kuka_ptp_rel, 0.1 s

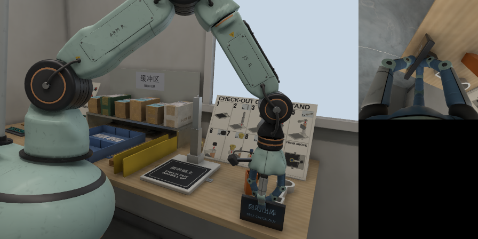R joints 62 42 101 14 35 -77, 212 -455 67, 0 1 -100, 100 6 0, 6, tips 0 -15 145, 6 7 142, -6 7 142. Torso joints 266. Base. Camera -420 -565 420, 84 49 -23, 51 -86 3

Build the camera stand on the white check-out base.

PTP_REL {A1 0.00, A2 -0.15, A3 -0.01, A4 -0.05, A5 0.15, A6 0.06}
GRIP(4.5)
